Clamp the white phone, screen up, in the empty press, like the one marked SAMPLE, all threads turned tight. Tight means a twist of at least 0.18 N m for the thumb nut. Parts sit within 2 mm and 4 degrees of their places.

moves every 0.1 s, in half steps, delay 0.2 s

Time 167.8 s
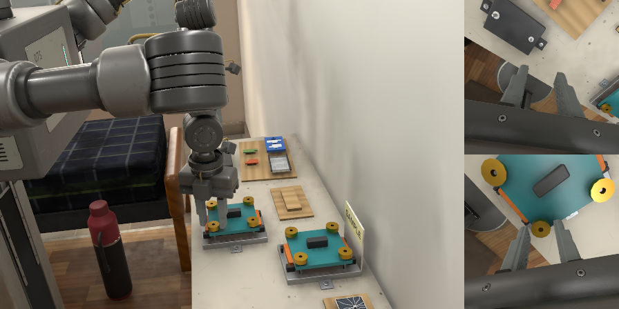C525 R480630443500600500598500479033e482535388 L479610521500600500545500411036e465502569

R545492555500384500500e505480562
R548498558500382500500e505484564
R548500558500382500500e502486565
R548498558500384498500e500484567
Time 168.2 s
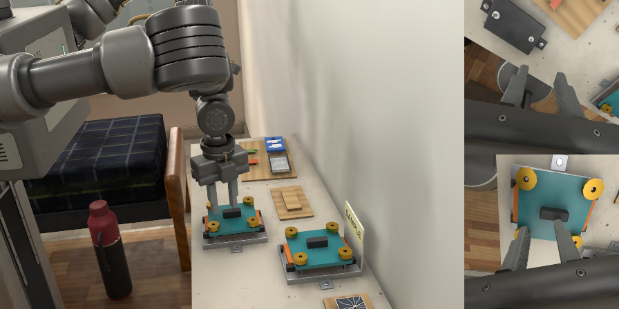C525 R487627451500600500585500553033e483529396 L479610521500600500545500411036e465502568

R546500557500384498500e497484571
R538508548500384498500e496490564
R525524529500384500500e496494544
R512532512502384500500e497496530
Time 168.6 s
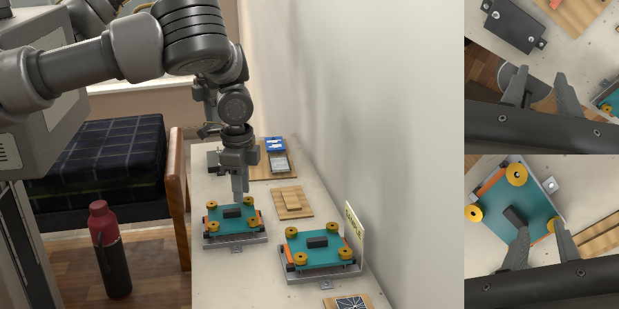C525 R496627463500600500522500598033e483526410 L479610521501600500545500411036e465502568

R504534503502384500500e498502522
R500524500502408500500e500506510
R498512500500448498500e502508502
hold
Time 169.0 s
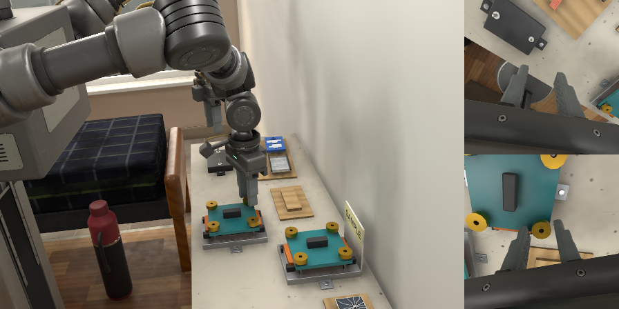C525 R498633465499600500447500585033e483526417 L479610521500600500545500411036e465502569

R500500500500498500500
hold
hold
R498500500500500500467
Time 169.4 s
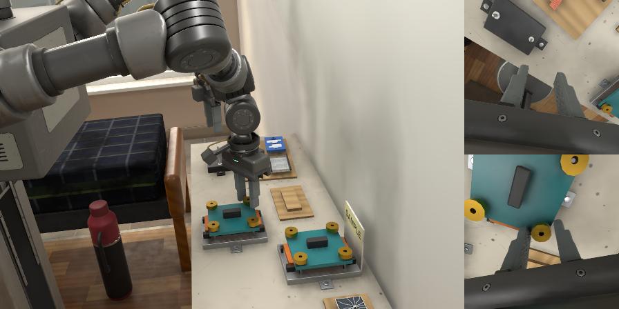C525 R498634465500600500436500577033e483527418 L479610521500600500545500411036e465502569

hold
hold
hold
R500500500500508500500
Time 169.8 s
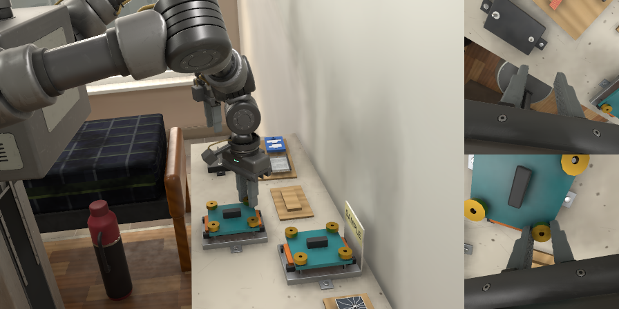C525 R498634465500600500436500577023e483527418 L479610521500600500545500411036e465502569

R500500500500546500500
R500500500500588500500
R500500500500614500500
R500500500500620500500e505524483
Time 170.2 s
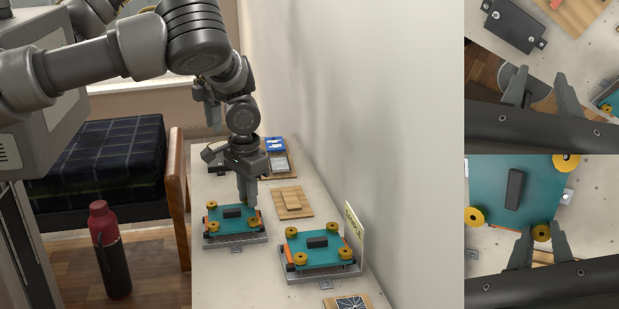C525 R498634465500600500452500588023e483528417 L479610521500600500545500411036e465502569

R500500500500622500500
R500500500500622500500
R500500500500622500500
R500500500500622500500
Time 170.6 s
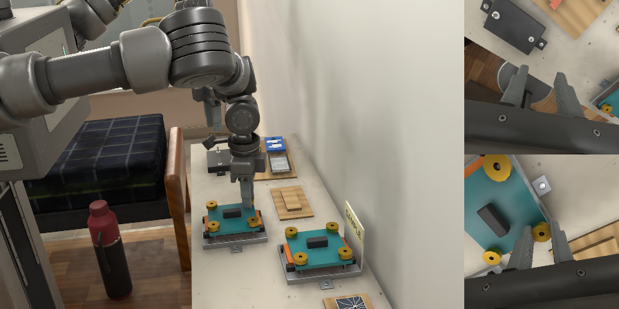C525 R498634465500600500530500595023e484533414 L479610521500600500545499411036e465502569

R500498500500622500500e502524490
R500498500500622500500e501518496
R500498500500620500500e500502502
R500498500500620500500
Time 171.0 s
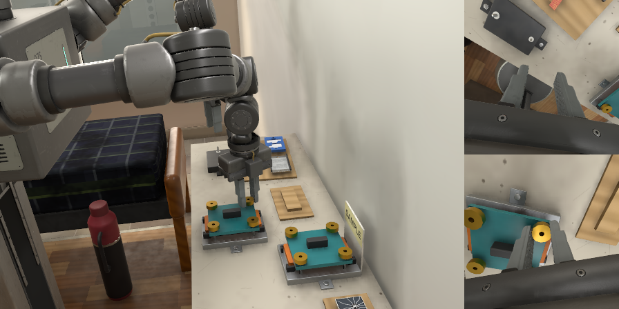C525 R498634465500600500590500543023e485539411 L479610521500600500545499411036e465503569

R498498500500622500500e500496500
R498498500500622500500e500500498
R498498500500624500500e500492502
R498498500500616500500e500500500
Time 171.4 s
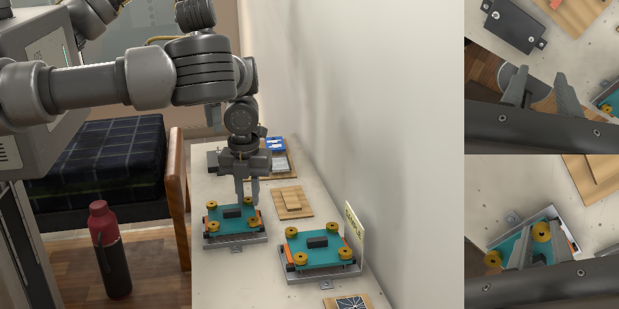C525 R499634465500600500593500464023e485540411 L479610521500600500545500411036e465502569

R498498500500580500500
hold
hold
hold
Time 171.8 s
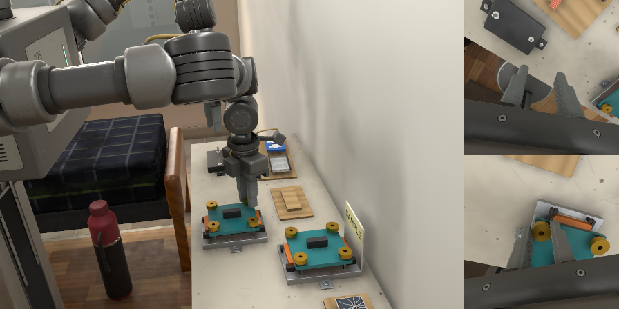C525 R498634465500600500555500416024e485540411 L479610521500600500545500411036e465502569

R500498500500504500500
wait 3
R500496500500504500510
R500496500500504500509
hold
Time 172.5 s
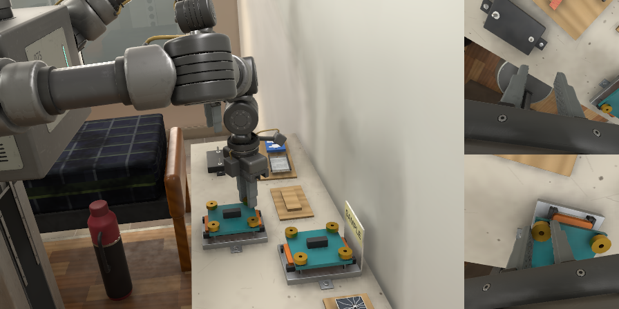C525 R498634465500600500554500416024e485540411 L479610521500600500545500411036e465502569

hold
R500488498500484500500
R501466496500454500500
R502456480500430500500
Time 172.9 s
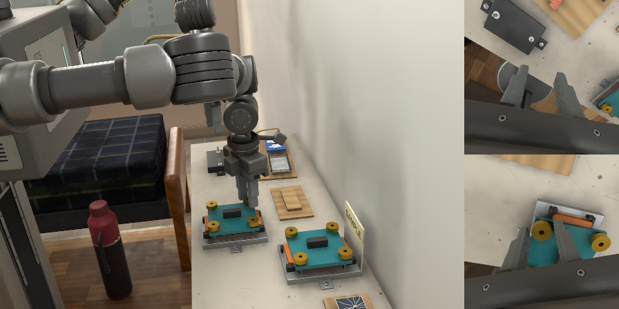C525 R498633465500600500553500415033e485540411 L479610521500600500545500411036e465502569

R503468452500420500500e495454458
R505486426500420500500
R508496412500418500500
R508506422500418502500
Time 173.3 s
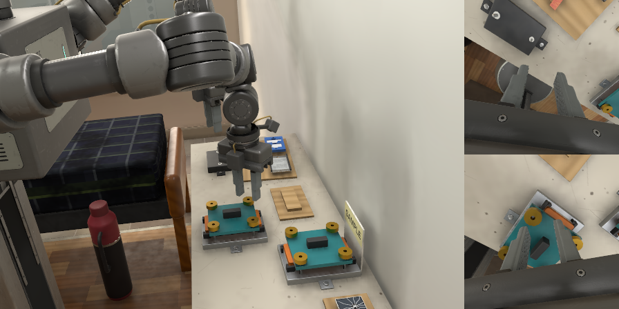C525 R499626459501600500585499447033e484533407 L479610521500600500545499411036e465502569

R506520442500418502500
R502530468500420500500e499504486
R501536486500418500500e500502500
R500528498500434500500
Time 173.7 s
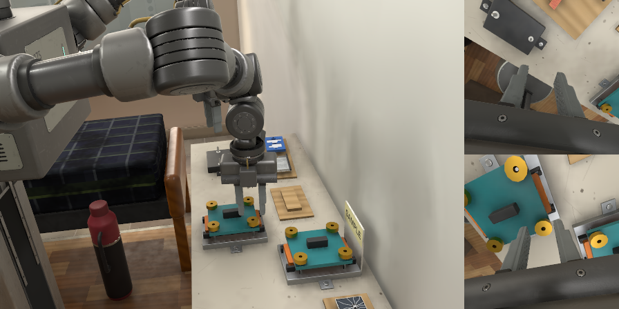C525 R500629446500600500600500500033e483530395 L479610521500600500545500411036e465502569

R500516500500464500500
hold
hold
hold
